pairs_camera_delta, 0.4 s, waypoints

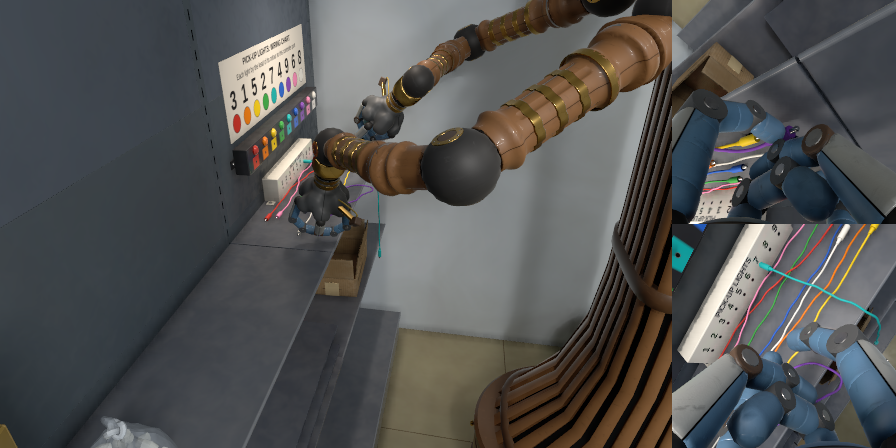R 65 -256 1497, -52 39 76, 64 77 4, 0, tips 0 25 139, 17 0 179, 0 -23 92, -16 0 179. L -46 26 1269, -13 67 73, -6 73 -68, 0, tips 0 -27 138, 13 0 159, 0 22 93, -13 0 160. Base. Camera 1641, -5 -88 -48

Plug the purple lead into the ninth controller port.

R: position x=+0 y=+1 z=+0 thumb thumb_x=+0 thumb_y=+1 thumb_z=-2 index index_x=-1 index_y=+0 index_z=+0 middle middle_x=+0 middle_y=+0 middle_z=+2 ring ring_x=+0 ring_y=+0 ring_z=+0 | L: position x=-20 y=-1 z=-21 rotation rx=+1.2 ry=+10.0 rz=+5.9 thumb thumb_x=+0 thumb_y=-4 thumb_z=-7 index index_x=-4 index_y=-1 index_z=-3 middle middle_x=+0 middle_y=+0 middle_z=+3 ring ring_x=+3 ring_y=+1 ring_z=-2 | base forward=+0 left=+0 turn_left=+0.0
